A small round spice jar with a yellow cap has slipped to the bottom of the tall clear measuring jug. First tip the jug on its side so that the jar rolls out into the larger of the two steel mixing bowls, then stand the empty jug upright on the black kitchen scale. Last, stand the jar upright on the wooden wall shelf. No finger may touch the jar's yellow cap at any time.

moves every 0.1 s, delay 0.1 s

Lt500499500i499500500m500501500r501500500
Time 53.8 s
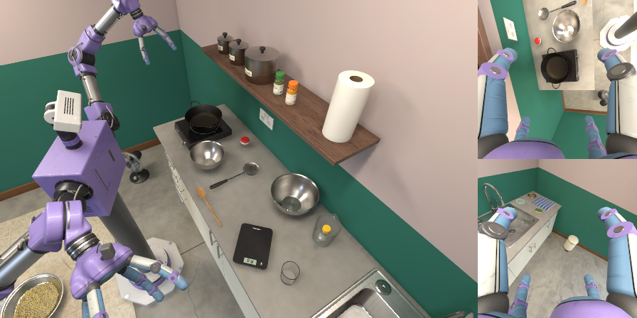C546 R448655283566546441425542450195t500390679i609500679m500609679r391500679 L394649597537593497462512408195t500610679i610500679m500390679r390500679

R505503501502499499500 L504499505499499498500t500488500i488500500m500512500r512500500
R513508503504497498500 L511497513497497494500i488500500m500512500r512500500
R523514505507494497500 L518496521496495491500t500489500i489500500m500511500r511500500
R529519507509493496500 L523495527495493488500t500494500i489500500m500511500r511500500
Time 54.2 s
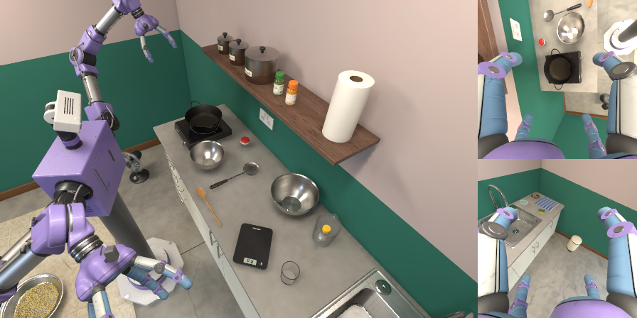C546 R451658284568548445427545449195t500390679i609500679m500609679r391500679 L397649601542591495465511407178t500599679i599500679m500401679r401500679

R535522508511492495500 L528494532493491485500t500495500i489500500m500511500r511500500
R541525510513490494500 L532493538492489482500t500495500i489500500m500511500r511500500
R544527511514490493500 L535492541492489481500t500494500i489500500m500511500r511500500
R545529512514490493500 L536491541492489480500t500493500i489500500m500511500r511500500
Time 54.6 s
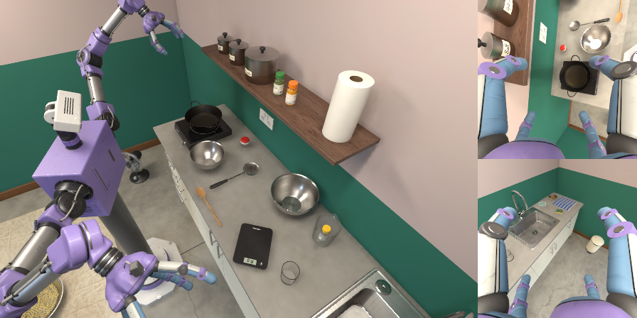C546 R467668289578550463438560450195t500390679i609500679m500609679r391500679 L410645615561579493480507402159t500592679i586500679m500414679r413500679

R545529513514489493500 L537492541492489480500t500492500i489500500m500511500r511500500
R545529514515489492500 L537493542491488479500t500491500i489500500m500511500r511500500
R543528512514490492500 L535493539492489480500t500491500i488500500m500512500r512500500
R538527509512492492500 L532493536493490482500t500491500i488500500m500512500r512500500
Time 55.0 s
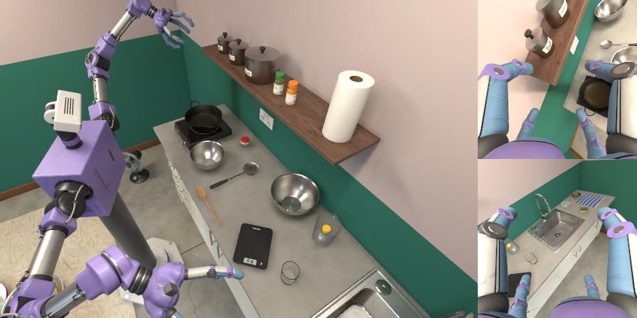C546 R487680295587547486452576456195t500390679i609500679m500609679r391500679 L426642632582558495497497400136t500582679i573500679m500427679r427500679

R535526509512492491500 L530494535493490482500t500491500i488500500m500512500r512500500
R537529511513492490500 L534495536492489480500t500491500i488500500m500512500r512500500
R540532513514492490500 L537495539491488479500t500489500i488500500m500512500r512500500
R541535515515492489500 L538496540490487478500t500488500i488500500m500512500r512500500
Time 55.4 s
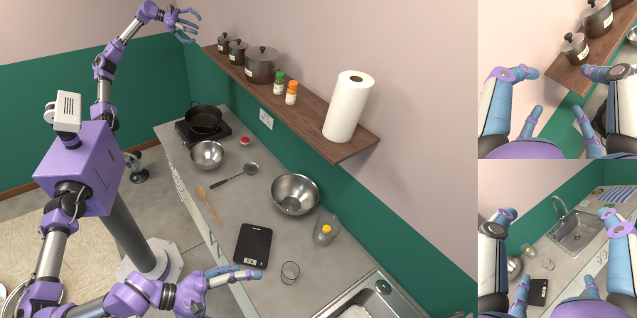C546 R505694301594535507469590469195t500390679i609500679m500609679r391500679 L442638650595531504510482402107t500569679i558500679m500442679r442500679

R540537515515492487500 L537498538490487477500t500488500i487500500m500513500r513500500
R537537516515494486500 L534501536490488476500t500488500i487500500m500513500r513500500
R537539517516496487500 L533503533491488476500t500487500i493500500m500507500r507500500
R536540519516498487500 L530506530492488477500t500487500i494500500m500506500r506500500
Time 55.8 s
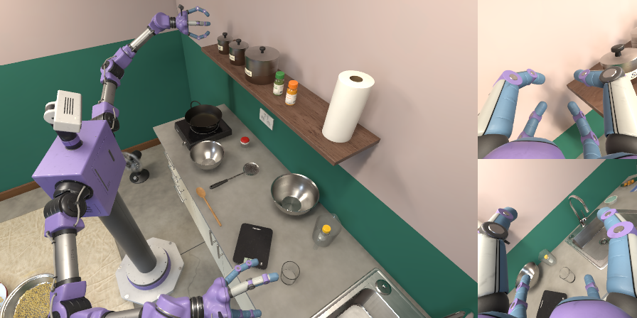C546 R520707308597516521487598486195t500390679i609500679m500609679r391500679 L455637665598505517518465408081t500556679i545500679m500455679r455500679

R534539521516499486500 L524508527492489477500t500487500i496500500m500504500r504500500
R533539524516502487500 L518510523493490478500t500496499i492500498m500508498r508500498
R532538525516504488500 L514513519494491480500t500488495i480500492m500520492r520500492
R530535527514506490500 L510515515494492480500t500495498i494500498m500506498r506500498
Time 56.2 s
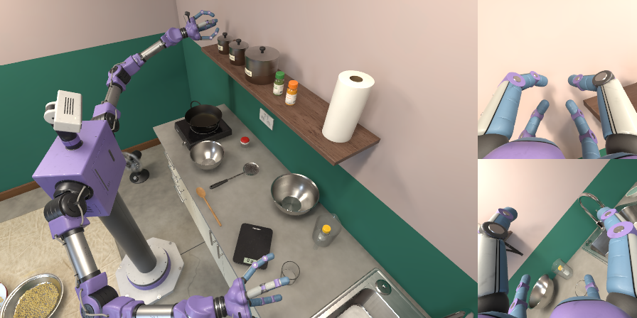C546 R535723318597492522506599510195t500390679i609500679m500609679r391500679 L464640676592478533518449416061t500543679i538500678m500462678r462500678

R529533526513509492500 L506519512494493481500t500489497i489500496m500511496r511500496
R527529527512510493500 L503524510494494481500t500503502i507500503m500493503r493500503
R524525526511510495500 L500528508494495481500t500504503i510500504m500490504r490500504
R519520521509509497500 L501529503494496483500
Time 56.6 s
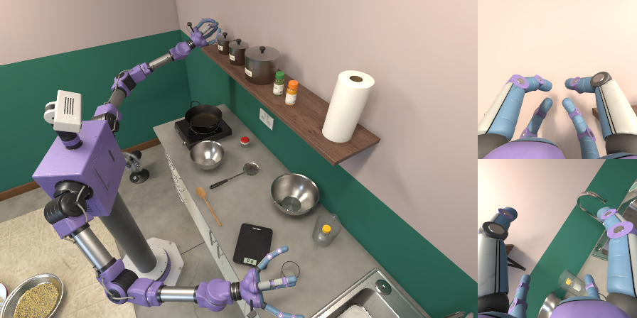C546 R547736328597478507519594527195t500390679i609500679m500609679r391500679 L466648682579458544510438422047t500536677i530500676m500470676r470500676

R515515517507507499500 L500529498495497486500t500502501i507500502m500493502r493500502
R513513514506506499500 L497529498494498488500
R515515517507507499500 L497535497492498489500
R519519523509509500500 L499546494489498489500
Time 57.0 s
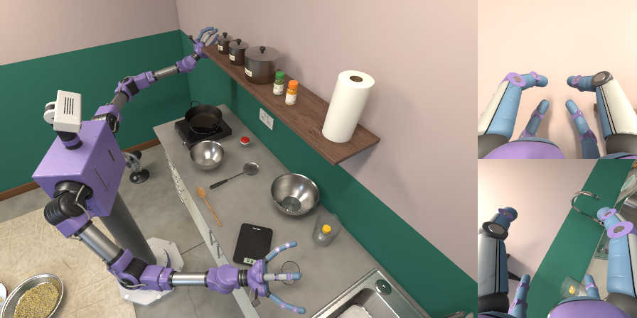C546 R554743337597476492525590536195t500390679i609500679m500609679r391500679 L465662682566446552498429430060t500540679i540500679m500461679r461500679

R522522527510511501500 L502554489487499491500
R523523529511511502500 L505554486486500493500
R524523530512510503500 L508552481486500496500
R524523532513509505500 L512548474486501499500
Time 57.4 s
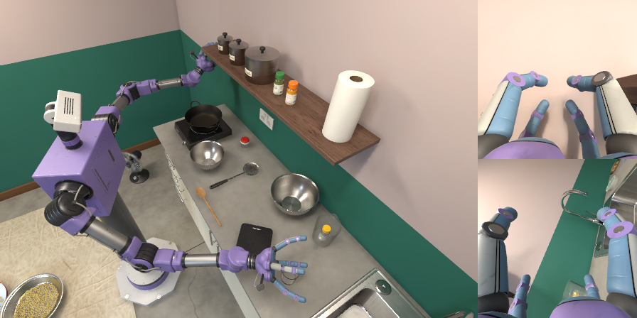C546 R562751346595479476529585544195t500390679i609500679m500609679r391500679 L466683677560450562490418444060t500540679i540500679m500460679r460500679

R523521530514506507500 L514542467487502501500
R521519525514502508500 L516536462487502502500
R518516518512499508500 L518532458488503503500
R513512512510497507500 L519526455488504503500
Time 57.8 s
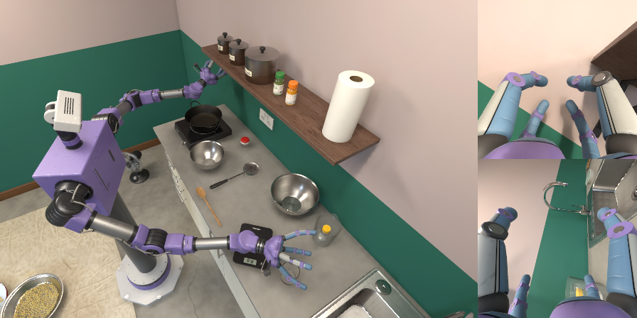C546 R571760358594494468525577558195t500390679i609500679m500609679r391500679 L473701663562464569490409461060t500540679i540500679m500460679r460500679

R508506507507497504500 L519523454489504504500
R504503503503498502500 L521521452489504504500
L520520451489505505500
L520519451489506505500
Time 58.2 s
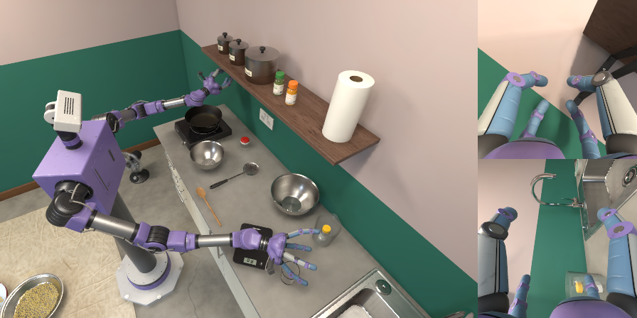C546 R574763361595501470519573565195t500390679i609500679m500609679r391500679 L481712643568479570494403477060t500540679i540500679m500460679r460500679

L520517451490506505500
L521516451490506506500
R500500500 L521516451490506506500
L520515451489506506500
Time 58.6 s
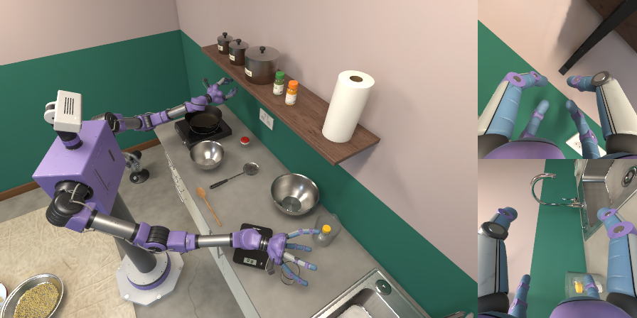C546 R574763361595501470519574565195t500390679i609500679m500609679r391500679 L490719622575496566501400493060t500540679i540500679m500460679r460500679

L521515451489507507500
L521514450490507507500
L521514450490507507500
L521514451490508508500
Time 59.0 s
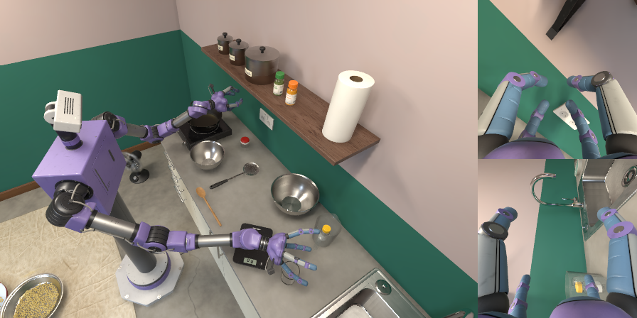C546 R574763361595501470519574565195t500390679i609500679m500609679r391500679 L499727600580513558510401508060t500540679i540500679m500460679r460500679

L521513451490508508500
L521513451490508508500
L521513450490508508500
L521513451490507509500
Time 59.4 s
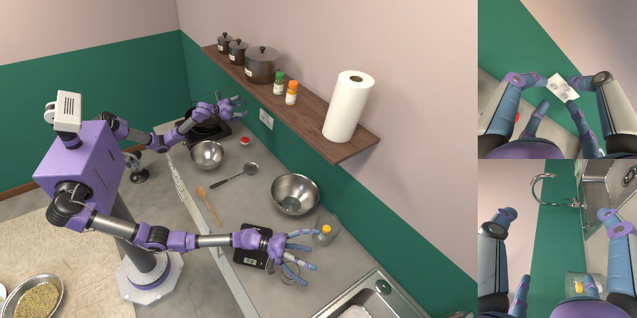C546 R574763361595501470519574565195t500390679i609500679m500609679r391500679 L509734576584532544525406521060t500540679i540500679m500460679r460500679

L521512451491507509500
L521512450491508509500
L520513450491508509500
L520512450491508509500
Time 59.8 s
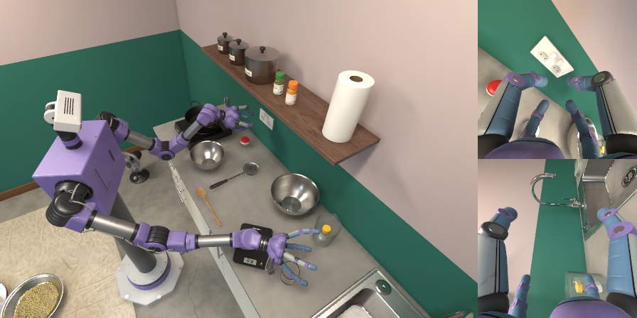C546 R574763361595501470519574565195t500390679i609500679m500609679r391500679 L518740554583548529540413530060t500540679i540500679m500460679r460500679

L520512450491508509500
L520512450490508509500
L520512450491508509500
L519511449491508509500
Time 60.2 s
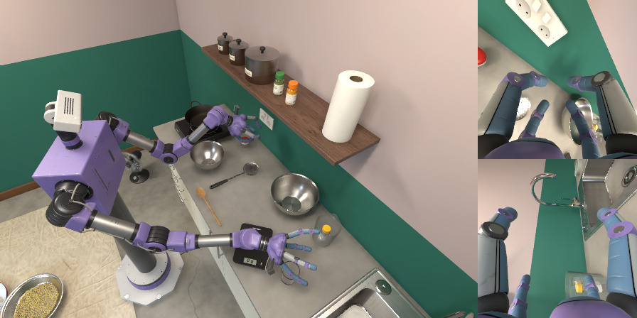C546 R574763361595501470519574565195t500390679i609500679m500609679r391500679 L526745534578560515553423535060t500540679i540500679m500460679r460500679

L518511449491508509500
L517512449491508509500
L517512449491508509500
L517511449492508509500
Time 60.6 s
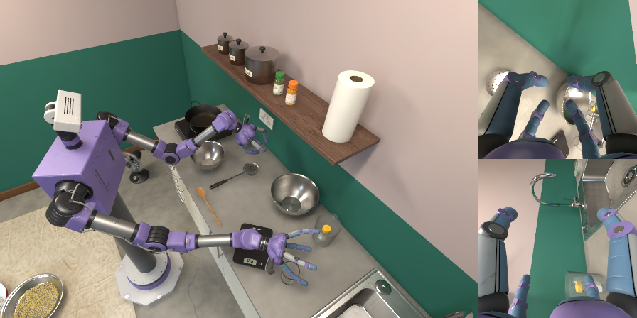C546 R574763361595501470519574565195t500390679i609500679m500609679r391500679 L533750512570571498567435537060t500540679i540500679m500460679r460500679

L515511449492507508500
L514511450491507508500
L512510455492506508500
L510508461493506507500
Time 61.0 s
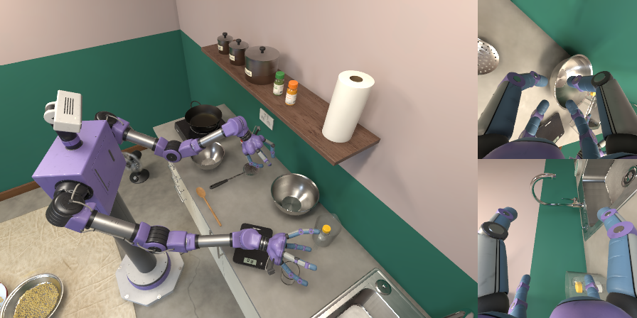C546 R574763361595501470519574565195t500390679i609500679m500609679r391500679 L540755489559578482578449536060t500540679i540500679m500460679r460500679

L506507469494505505500
L505505477496503503500
L503504485497502502500
L501501493
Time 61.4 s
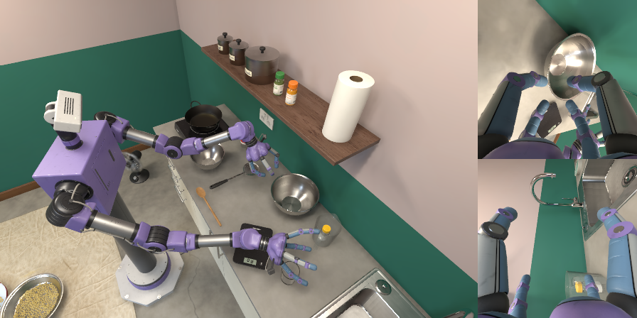C546 R574763361596501470519574565195t500390679i609500679m500609679r391500679 L542758476552581473584458535060t500540679i540500679m500460679r460500679

hold
hold
hold
R507500501
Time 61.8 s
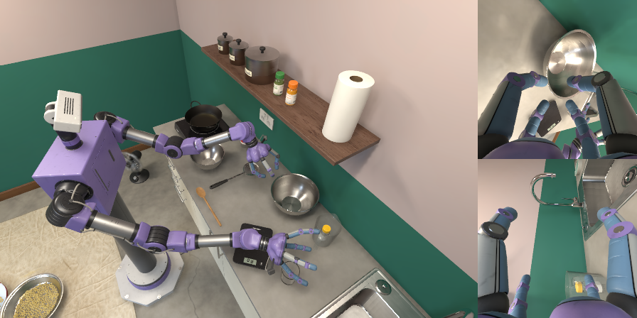C546 R574763361596501470519574565195t500390679i609500679m500609679r391500679 L542758475552581472584458535060t500540679i540500679m500460679r460500679

R513500503
R517499504500499499500
R517500504
R515500504
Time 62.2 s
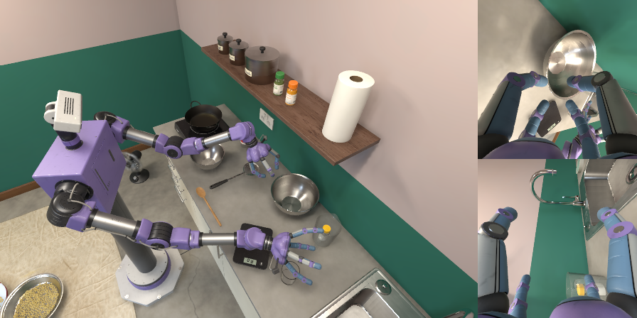C546 R579763362596500471519573565195t500390679i609500679m500609679r391500679 L542758476552581472584458535060t500540679i540500679m500460679r460500679

R512501504
R509501504
R507500505500499500500
R504499506
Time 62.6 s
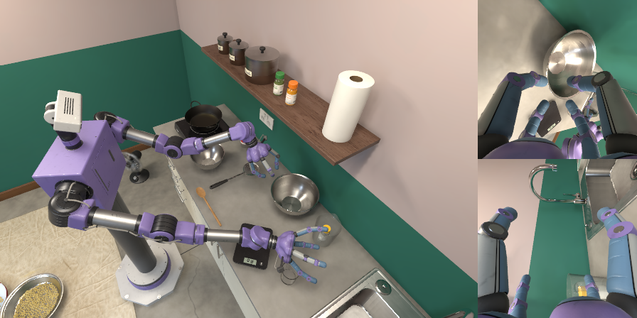C546 R584763364596500472519573565195t500390679i609500679m500609679r391500679 L542758476552581472584458535060t500540679i540500679m500460679r460500679

R502500506500499500500
R500500506
R499500505
R498501506500499500500
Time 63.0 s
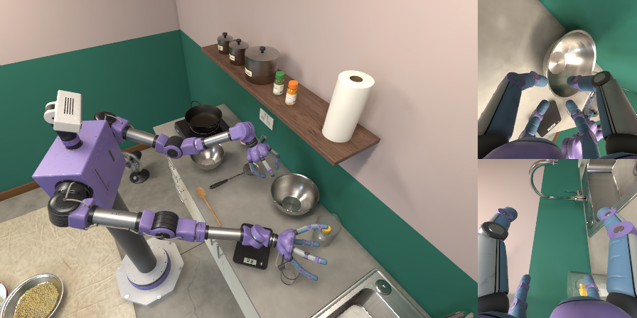C546 R585763366596500472519574565195t500390679i609500679m500609679r391500679 L542758476552581472584458535060t500540679i540500679m500460679r460500679

R497500507
R496500508
R496500508500499500500
R496500508
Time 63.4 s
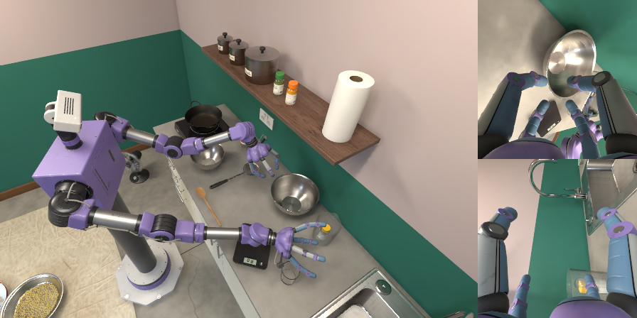C546 R583763369596500474518574565195t500390679i609500679m501609679r391500679 L542758476552581472584458535060t500540679i540500679m500460679r460500679

R496500508501499500500
R497500509501499500500m499502499
R497500508500499500500
R496500508500499500500
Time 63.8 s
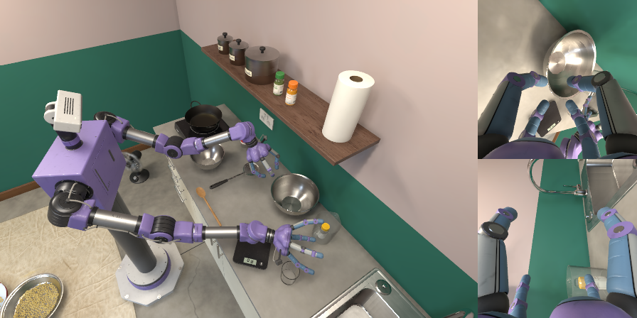C546 R582763373597501475516573566195t500390679i609500679m500609679r391500679 L542758476552581472584458535060t500540679i540500679m500460679r460500679

R497500505500499500500m499501500
hold
hold
R500500500
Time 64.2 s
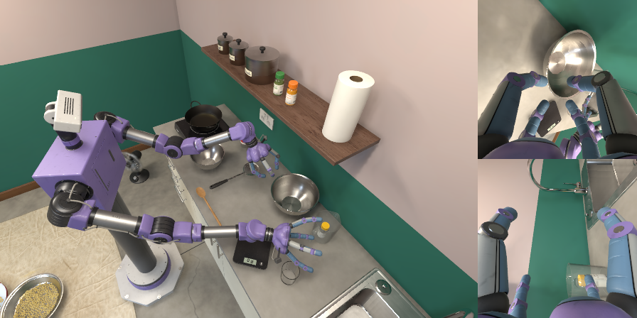C546 R581763375597501476516573566195t500390679i609500679m500611679r391500679 L542758476552581472584458535060t500540679i540500679m500460679r460500679

Rm500499500
R501500498
R502500494500501500500
R505500492
R508500495
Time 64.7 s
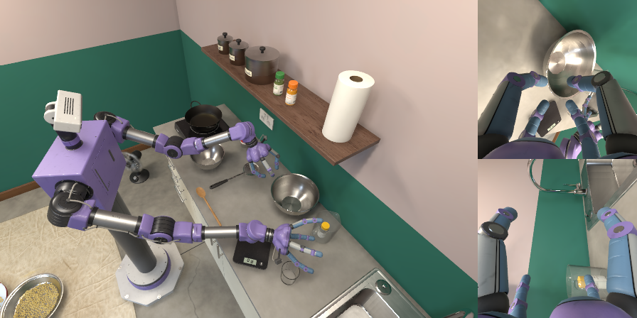C546 R582763373597501475516573566195t500390679i609500679m500609679r391500679 L542758476552581472584458535060t500540679i540500679m500460679r460500679

R509501499
R508501503
R505500506500499500500
R502499507
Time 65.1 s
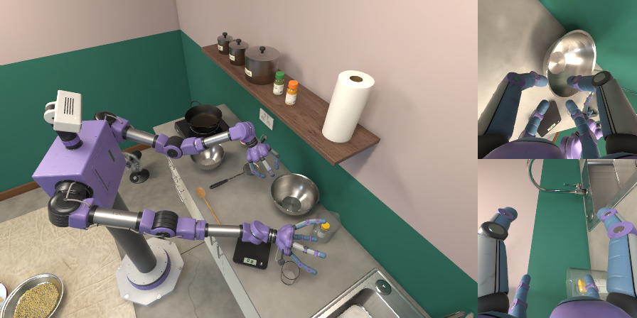C546 R585763373597500475517574566195t500390679i609500679m500610679r391500679 L542758476552581472584458535060t500540679i540500679m500460679r460500679

R499501507
R497500508500499500500
R496501509
R496500509500499500500
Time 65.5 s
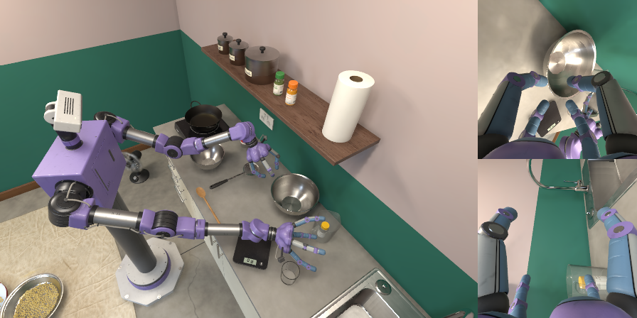C546 R584763376597500477515574566195t500390679i609500679m500609679r391500679 L542758476552581472584458535060t500540679i540500679m500460679r460500679

R495499510m500501500
R494500510500499500500
R494500510500498500500
R494500510
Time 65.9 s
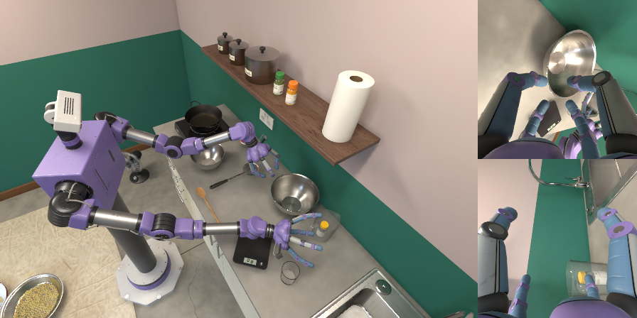C546 R582763381598501479514574566195t500390679i609500679m500610679r391500679 L542758476552581472584458535060t500540679i540500679m500460679r460500679

R494500510
R494500511500499500500
R494500511500498500500
R494499510
